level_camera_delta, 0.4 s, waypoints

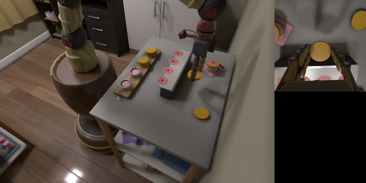R 218 510 528, 1 100 0, -47 0 -88, 57. Base. Camera 601, -6 76 65, 100 7 0

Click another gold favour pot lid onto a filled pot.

R418482522500500500490 B500500500
